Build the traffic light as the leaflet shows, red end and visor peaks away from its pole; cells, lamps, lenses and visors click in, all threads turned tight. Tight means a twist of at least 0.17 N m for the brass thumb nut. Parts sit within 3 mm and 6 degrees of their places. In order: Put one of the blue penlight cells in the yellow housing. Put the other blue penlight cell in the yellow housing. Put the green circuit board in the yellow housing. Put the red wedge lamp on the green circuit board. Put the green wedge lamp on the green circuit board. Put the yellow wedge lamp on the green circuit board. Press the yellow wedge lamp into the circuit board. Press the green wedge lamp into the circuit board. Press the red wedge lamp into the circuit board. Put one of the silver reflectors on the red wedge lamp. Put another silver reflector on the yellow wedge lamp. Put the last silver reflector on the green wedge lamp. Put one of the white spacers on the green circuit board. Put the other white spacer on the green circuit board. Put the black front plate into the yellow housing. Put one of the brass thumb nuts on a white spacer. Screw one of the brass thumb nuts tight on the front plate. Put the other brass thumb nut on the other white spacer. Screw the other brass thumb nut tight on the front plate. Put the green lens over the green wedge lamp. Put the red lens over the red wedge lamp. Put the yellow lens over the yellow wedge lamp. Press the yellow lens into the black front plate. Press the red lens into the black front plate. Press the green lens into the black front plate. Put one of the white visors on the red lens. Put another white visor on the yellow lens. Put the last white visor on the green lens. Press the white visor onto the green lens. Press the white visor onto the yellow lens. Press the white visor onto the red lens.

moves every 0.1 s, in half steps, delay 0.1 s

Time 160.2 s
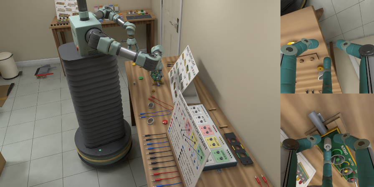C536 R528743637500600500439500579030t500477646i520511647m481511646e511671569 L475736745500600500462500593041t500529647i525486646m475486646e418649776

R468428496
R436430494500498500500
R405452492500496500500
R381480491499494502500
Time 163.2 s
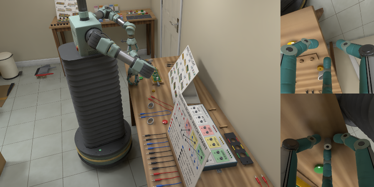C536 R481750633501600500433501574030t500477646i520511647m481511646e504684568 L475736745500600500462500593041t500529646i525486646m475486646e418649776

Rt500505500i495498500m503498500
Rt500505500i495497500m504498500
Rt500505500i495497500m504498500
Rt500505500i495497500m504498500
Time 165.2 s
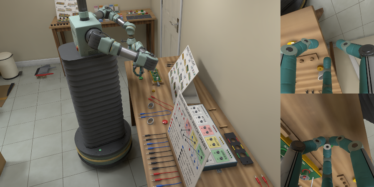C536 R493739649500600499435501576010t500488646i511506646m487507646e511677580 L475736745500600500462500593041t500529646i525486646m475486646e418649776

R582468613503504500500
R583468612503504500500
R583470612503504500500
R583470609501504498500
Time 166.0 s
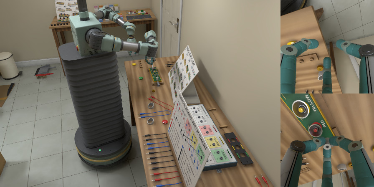C536 R518731683500600499438500578010t500488646i511506646m487507646e512668611 L475736745500600500462500593041t500529647i525486646m475486646e418649776

R515492519
hold
hold
hold
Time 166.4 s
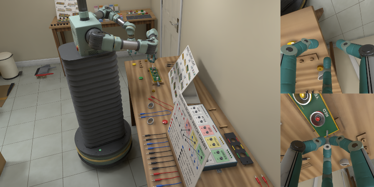C536 R521730687500600500439500579010t500488646i511506646m487507646e511666617 L474736745500600500462500593041t500529647i525486646m475486646e418649776

hold
R498508499500500497500
R500520500501500496500
R498530499i494497497
R500534497501502496500
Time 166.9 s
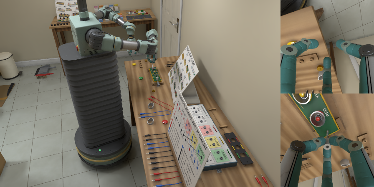C536 R521732687502600500439501579010t500488646i511506646m487507646e511667617 L475736745500600500462500593041t500529647i525486646m475486646e418649776

R500540497
R500544497
R500546497
R500544497
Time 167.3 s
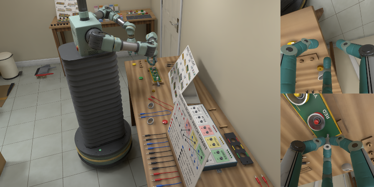C536 R521738687503600500439502579010t500488646i511507647m488507646e510670617 L474736745500600500462500593041t500529647i525486646m475486646e418649776

R500534497
hold
hold
hold
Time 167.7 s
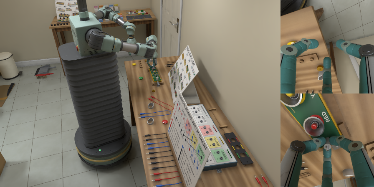C536 R521743687503600500439502579010t500488646i511507647m488507646e508674618 L474736745500600500462500593041t500529647i525486646m475486646e418649776

hold
Rt500502499i497498499m503498499
Rt500499500i500500501m501500500
Rt500498500i501501500m499501500
Rt500497500i502501500m497501500
Rt500496500i503502499m496502500
Rt500493500i506504499m494503500
R497496498m496502500
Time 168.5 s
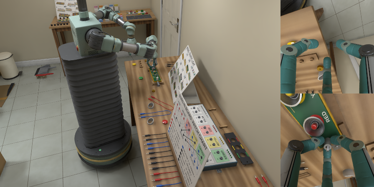C536 R521743687503600500439502579017t500484646i514508647m485509646e508674618 L475736745500600500462500593041t500529646i525486646m475486646e418649776

Rt500496500i504502500
hold
hold
hold
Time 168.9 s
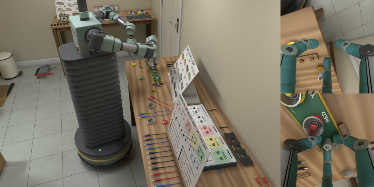C536 R521743687503600500439502579027t500478647i519511646m481511646e508674618 L475736745500600500462500593041t500529647i525486646m475486646e418649776

hold
R500486497
R500466497500498500500
R500442497500482500500
R498424496499452502500
R498416496499422504500
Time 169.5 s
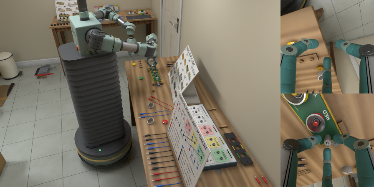C536 R521739687503600500436502577027t500478647i519511646m481511646e509672618 L475736745500600500462500593041t500529647i525486646m475486646e418649776

R497418498499402504500
R497428498499400504500
R498442499500414503500
R500460497499436502500
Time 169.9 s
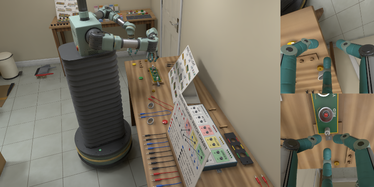C536 R521727687501600500408501540027t500478647i519511646m481511646e513662617 L475736745500600500462500593041t500529647i525486646m475486646e418649776

R500476497
R498488496500482500500
hold
hold
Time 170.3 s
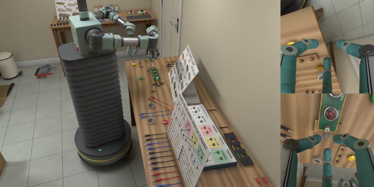C536 R521723687500600500402500519027t500478647i519511646m481511646e514657617 L474736745500600500462500593041t500529646i525486646m475486646e418649776

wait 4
R498496496
hold
hold
hold
R500498497
hold
hold
Rt500497501i503502501m497502501
Rt500483505i515509505m485509505
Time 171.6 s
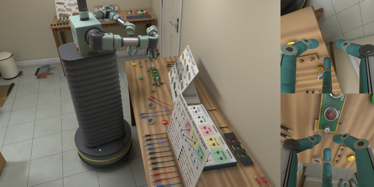C536 R521723687500600500402500519027t500478647i519511646m481511646e514657617 L475736745500600500462500593041t500529646i525486646m475486646e418649776

Rt500463505i533519505m466520505
Rt500452500i544525500m456525500
Rt500458495i537522495m463522495
Rt500474494
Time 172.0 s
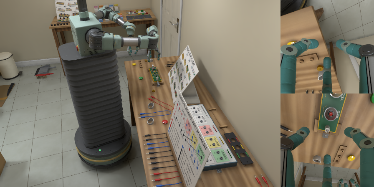C536 R521723687500600500402500519097t500443652i549528652m451528652e514657617 L475736745500600500462500593041t500529647i525486646m475486646e418649776

Rt500489497
Ri504502499
hold
Rt500501500m499500500
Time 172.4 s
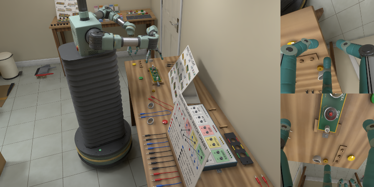C536 R521723687500600500402500519142t500417647i570541647m430541647e514657617 L475736745500600500462500593041t500529646i525486646m475486646e418649776

R498496496t500512500i492495500m507495500
R498494496t500513500i489494500m510494500
Rt500511500i491495500m510494500
Rt500507499i492495499m509495499
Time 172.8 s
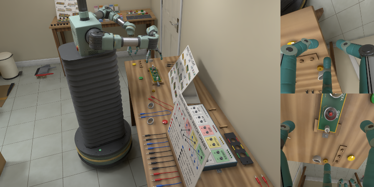C536 R521723687500600500402500519131t500427647i564537647m436537647e514657617 L475736745500600500462500593041t500529646i525486646m475486646e418649776

Rt500506500i491495500m510494500
Rt500505500i491494500m510494500
Rt500506500i490494500m510494500
Rt500507500i491494500m510494500
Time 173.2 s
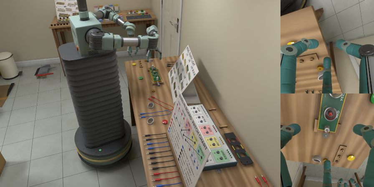C536 R521723687500600500402500519108t500436647i553531647m448530647e514656616 L475736745500600500462500593041t500529647i525486646m475486646e418649776

Rt500508500i490495500m510494500
Rt500508500i490494499m510494497
Rt500508500i490494495m510494493
Rt500508500i490494491m511494489
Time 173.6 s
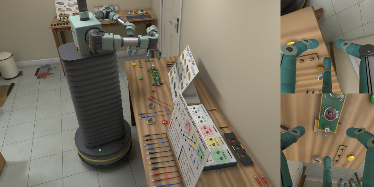C536 R521723687500600500402500519083t500445647i542524647m460523646e514656616 L475736745500600500462500593041t500529647i525486646m475486646e418649776

Rt500509499i489494487m510494489 B499498502
Rt500512493i492495490m504498494 B495492509
Rt500512490i497498495m503498497 B490482520
Rt500512488i498499499 B484470531
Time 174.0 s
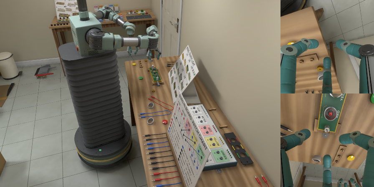C536 R521723687500600500402500518055t500457645i528516634m473516634e514656616 L474736745500600500461500592041t500529646i525486646m475486646e417649775

Rt500508496i498499499m503499498 B479460541
Rt500498502i499500500m501500500 B475451550
Rt500499500 B472444558
Rt500502496m499500500 B470439563
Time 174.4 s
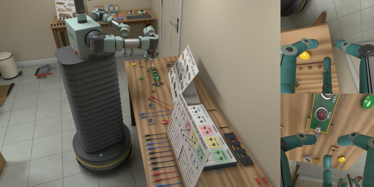C536 R513723683500600500400500507045t500468637i526515632m475515632e515656611 L461736736500600500452500588041t500529647i525486646m475486646e401648760

Rt500502498i498499499m501499499 B469437566
Rt500502499i495497498m505497498 B469436566
Rt500499500i500499500m501500500 B470437565
Rt500502498i502501501m498501501 B471441561
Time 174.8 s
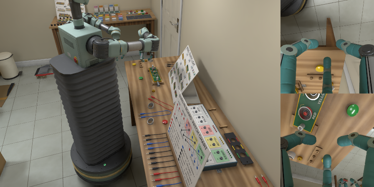C536 R503723675500600500401500489043t500468634i524514632m475514632e517656606 L441736718500600500437500577041t500529647i525486646m475486646e378649731

B474446556
Rt500501499m498501500 B476453549
B481462540
B485473529
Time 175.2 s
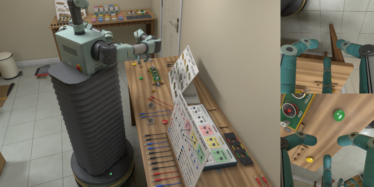C536 R495723667500600501404500473044t500470633i526515633m474515633e519656601 L428736699500600500425500566041t500529646i525486646m475486646e363649702

B491484518
B495493509
B494494508
B486489516
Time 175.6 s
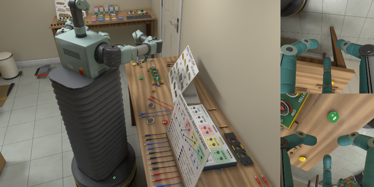C536 R492723664500600501405500468044t500470633i526515633m474515632e520656600 L423736691500600500421499562041t500529646i525486646m475486646e358649691

B476481528
B468473539
B460466548
B454460556
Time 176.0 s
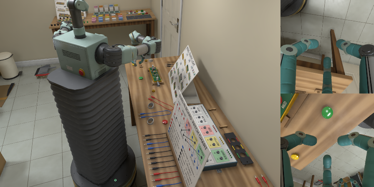C536 R485723660500600500408500461044t500470633i526515633m474515632e519656596 L414737683500600500417500556041t500529646i525486646m475486646e350648677

B449456562
B448454565
B447453567
B447453566
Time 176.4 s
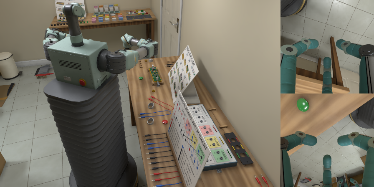C536 R470723644500600501416500446044t500470633i526515633m474515632e513656588 L396736655500600500409500542041t500529646i525486646m475486646e334648639

B449455564
B452458559
B458463552
B464469544
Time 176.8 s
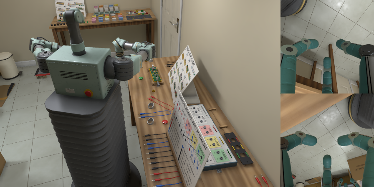C536 R457723627500600501426500432044t500470633i526515633m474515632e509656580 L382736624500600500403500525041t500529646i525486646m475486646e324649598

B472477534
B480485523
B490492512
hold
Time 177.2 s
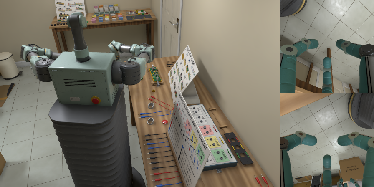C536 R451723615500600501434500425044t500470633i526515633m474515632e507657574 L377736605500600500401499515041t500529646i525486646m475486646e322649573

hold
hold
hold
hold
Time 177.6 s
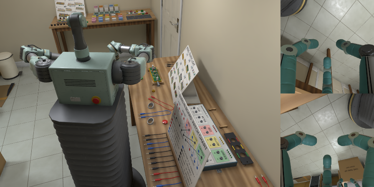C536 R450723616500600500434500425044t500470633i526515633m474515632e507656574 L376736605500600500401500514041t500529646i525486646m475486646e321649572

hold
hold
hold
hold
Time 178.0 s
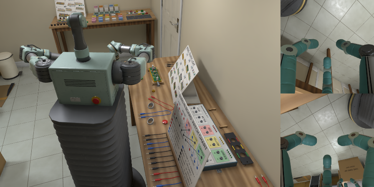C536 R451723615500600501434500425044t500470633i526515633m474515632e508656574 L377736604500600500401500514041t500529646i525486646m475486646e321648571

hold
hold
hold
hold
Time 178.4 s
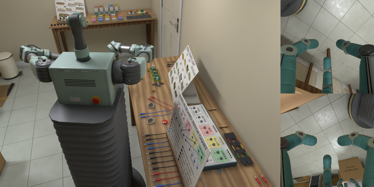C536 R450723615500600500434500425044t500470633i526515633m474515632e507656574 L376736605500600500401500514041t500529646i525486646m475486646e321649571

R502474497
R502450497
R501410498
R502382497
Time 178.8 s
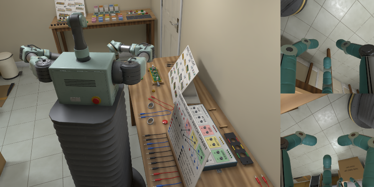C536 R450721615500600501434500425044t500470633i526515633m474515632e508655574 L377736605500600500401500514041t500529646i525486646m475486646e321649571

R504360495
R507348490500502500500
R516346482500510500500
R528350471500518500500
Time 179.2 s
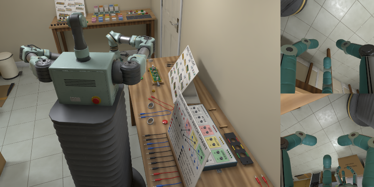C536 R451702615500600501434500425044t500470633i526515633m474515632e509643575 L376736605500600500401500514041t500529646i525486646m475486646e321649571

R548362454500530500500
R568378438500540500500
R587404420498552499500
R601432408498560499500
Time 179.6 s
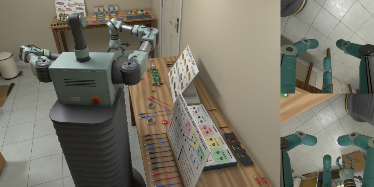C536 R456681610500600501425501434044t500470633i526515633m474515632e516629572 L376736605500600500401500514041t500529646i525486646m475486646e321649571

R611458399498568499500
R615478394500570500500e616516435
R616488392500572500500e617526426
R617496394500572500500
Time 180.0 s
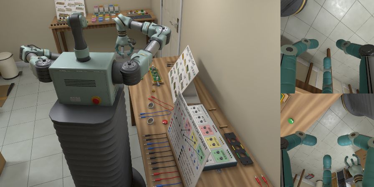C536 R471672596500600501408501461044t500470633i526515633m474515632e532626563 L377736605500600500401500514041t500529647i525486646m475486646e321649571

R617498394498572499500
R619498392498572499500
R617498391500574497500
R616498392501574498500
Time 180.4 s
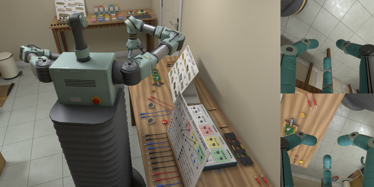C536 R489672581501600501400501498044t500470633i526515633m474515632e550630550 L377736605500600500401500514041t500529647i525486646m475486646e321649571

R616498392501574498500
R616498392500572500500
R616500392500572500500
R614500391500572500500
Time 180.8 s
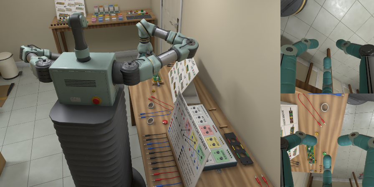C536 R507672565502600502407501536044t500470633i526515633m474515632e564633531 L377736605500600500401500514041t500529646i525486646m475486646e321649571

R613498393501572498500
R613498393500572497500
R613498393501572498500
R613498393501572498500
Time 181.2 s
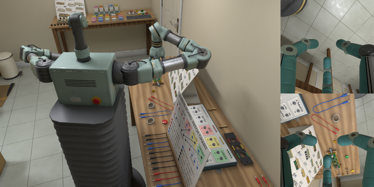C536 R525672549502600501427501568044t500470633i526515633m474515632e574636506 L377736605500600500401500514041t500529647i525486646m475486646e321649571

R613498393501572498500
R613498393501572498500
R613498393501572498500
R613498393501572498500
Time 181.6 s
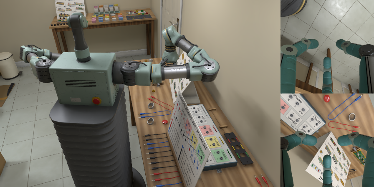C536 R542672533503600501457500590044t500470633i526515633m474515632e576638477 L377736605500600500401500514041t500529647i525486646m475486646e321649571

R613498393502572497500
R614496391502572497500
R614496391502572497500
R614496391502574497500
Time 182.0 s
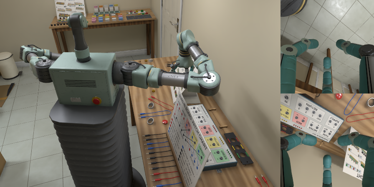C536 R560672517504600501494499600044t500470633i526515633m474515632e570638452 L377736605500600500401500514041t500529646i525486646m475486646e321649571

R613498393503574500500
R615498394504572498500
R613498393504572498500
R613496393502572497500
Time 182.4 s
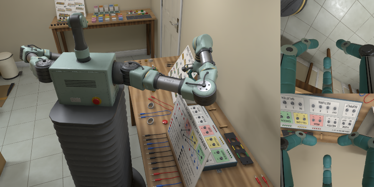C536 R577672501504600501532498595044t500470633i526515633m474515632e562638436 L377736605500600500401500514041t500529646i525486646m475486646e321649572

R613496393502572497500
R613496393504572498500
R614498391504572498500
R613498393504572498500
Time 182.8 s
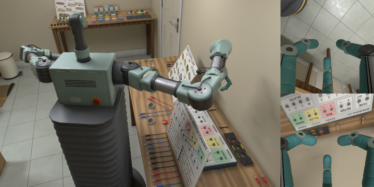C536 R595672485505600501564496577044t500470633i526515633m474515632e556636429 L377736605500600500401500514041t500529647i525486646m475486646e322649572

R614498391504572498500
R613498393504572498500
R612500394504572498500
R604504401504568498500
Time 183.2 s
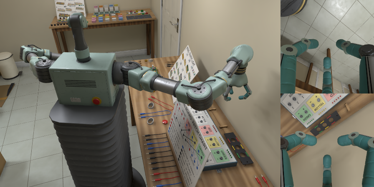C536 R612672469506600501588494547044t500470633i526515633m474515632e556635428 L377736605500600500401500514041t500529646i525486646m475486646e322649572

R580518423501552498500
R553530447501536498500
R528530474
hold
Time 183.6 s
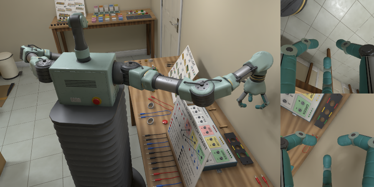C536 R626674456506600501598494518044t500470633i526515633m474515632e559635433 L377736605499600500401499514041t500529647i525486646m475486646e322649572

hold
hold
hold
hold
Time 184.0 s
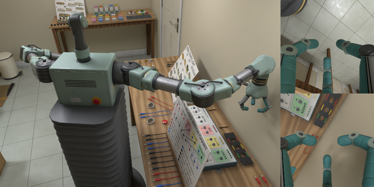C536 R628677455507600501599493514044t500470633i526515633m474515632e560636433 L377736605500600500401500514041t500529646i525486646m475486646e322649572

hold
R496496499
R493496500
hold
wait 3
